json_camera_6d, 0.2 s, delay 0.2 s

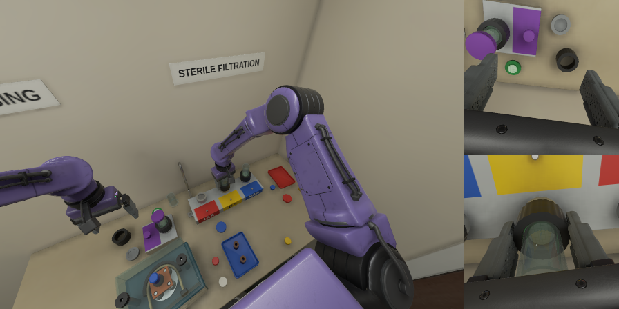R -38 141 746, -1 73 69, -83 38 -41, 55. L -349 197 465, 0 73 69, -90 30 -32, 94. Base. Camera 695, 0 -73 -69
{"right": {"position": [-0.038, 0.141, 0.746], "rotation": [0.555, 0.575, -0.602, -0.832, 0.377, -0.407], "gripper": 0.055}, "left": {"position": [-0.349, 0.197, 0.465], "rotation": [0.433, 0.619, -0.655, -0.902, 0.296, -0.315], "gripper": 0.094}, "base": [0.000, 0.000, 0.000]}

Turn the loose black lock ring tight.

{"right": {"position": [-0.037, 0.142, 0.745], "rotation": [-0.450, 0.614, -0.649, -0.893, -0.315, 0.321], "gripper": 0.049}, "left": {"position": [-0.348, 0.197, 0.465], "rotation": [0.433, 0.619, -0.655, -0.902, 0.296, -0.315], "gripper": 0.094}, "base": [0.000, 0.000, 0.000]}
